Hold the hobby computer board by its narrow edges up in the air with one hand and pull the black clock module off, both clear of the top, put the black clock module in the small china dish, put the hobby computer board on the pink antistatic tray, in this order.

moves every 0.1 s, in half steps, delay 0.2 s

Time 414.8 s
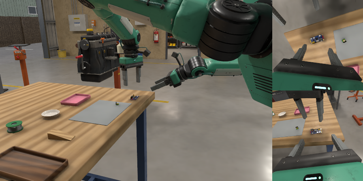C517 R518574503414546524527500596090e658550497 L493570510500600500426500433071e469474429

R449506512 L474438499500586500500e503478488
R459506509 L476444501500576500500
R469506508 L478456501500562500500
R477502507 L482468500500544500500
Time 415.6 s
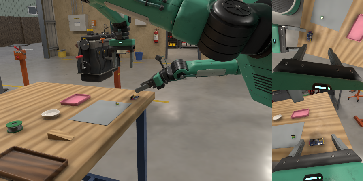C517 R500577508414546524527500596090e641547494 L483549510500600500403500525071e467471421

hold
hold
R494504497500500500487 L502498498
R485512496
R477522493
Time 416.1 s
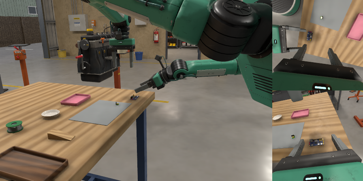C517 R500577508414546524527500596090e640547494 L483549510500600500404500527071e467471421

R473530495500502500500
R477532495
R485530496500502502500
R494524497
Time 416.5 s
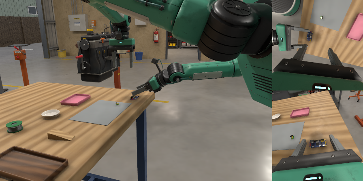C517 R495582508415546525528500596077e635549491 L483549510500600500404500527071e467471421

R500514498
R502504500502502500500
hold
hold
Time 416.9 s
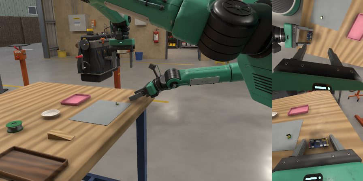C517 R492587508415545525529500596077e632552487 L483549510500600500404500527071e467471421

R502502498
R502502498500500500482
hold
hold
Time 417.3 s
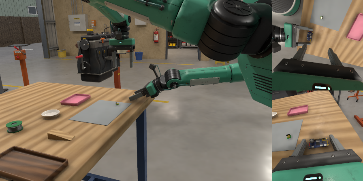C517 R493587508415545526529500596077e632553487 L483549510500600500404500527071e467471421

hold
hold
R504502502500500498494
hold
hold
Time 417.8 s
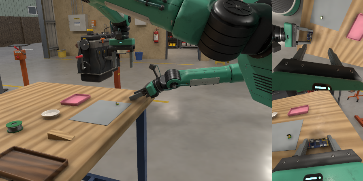C517 R492587507414545526529500596064e632553487 L483549510500600500404500526071e467471421

hold
R502482500502500500490e497482508 L510494497500502500481
R502458500 L519490494
R502426498 L531486490
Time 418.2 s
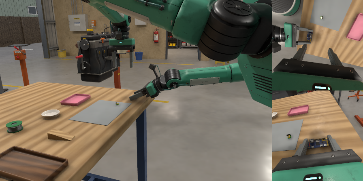C517 R492587507415545526529500596064e632552487 L483549510500600500404500527071e467471421

R504410498 L537486490
R504408496502502500500 L541496487500502500500
R504420498e496452519 L539508489
R502440498e496460515 L527520491500502500500
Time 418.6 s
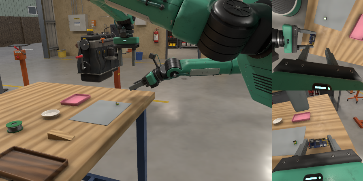C517 R493572507415545526529499596064e633546491 L489547509500600500404500528052e467469420

R502458500e497474508 L515524494
R502478498 L508520497500502500500
R504490498 L504514498
R504496498500500500500
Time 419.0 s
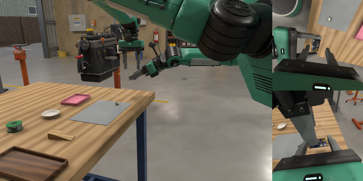C517 R492561507415545527530499595064e633538494 L493551507500600500404500529052e468469421

hold
hold
hold
L502500496500500500470
L501504492
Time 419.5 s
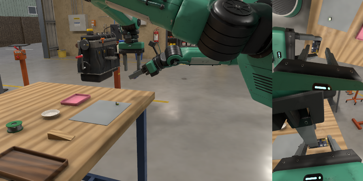C517 R493561507415545527530499595064e633538494 L493553507500600500404500529052e467470422

L501512488
L499516488
L499516492
L502514496
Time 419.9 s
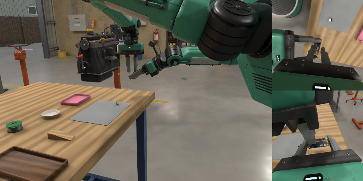C517 R493561507415545527530499595064e633538494 L493555506500600500404500529022e467470421

L504510496
L504506498
L502500498
L502498498
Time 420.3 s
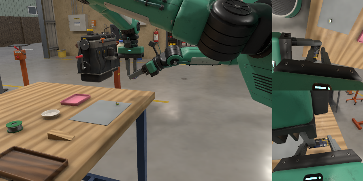C517 R493561507415545527530499595064e633538494 L493558505500600500404500529022e466472421

hold
hold
L502498498500500502478
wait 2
L502498500500500500500
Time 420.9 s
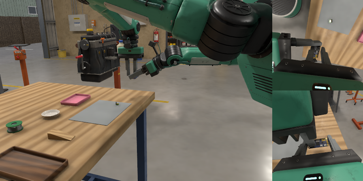C517 R493561507415545527530499595064e633538494 L493558505500600500404500529014e466472421

L502496500
L502494500
L504490498500500502500
L504486498500500504500
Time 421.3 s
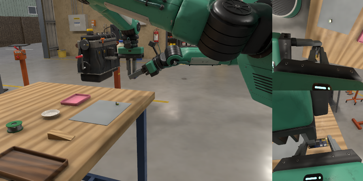C517 R492561507415545527530499595064e633538494 L493558505500600500404500530013e466472421

L504484500
L502482500502500502500
L502482500
hold
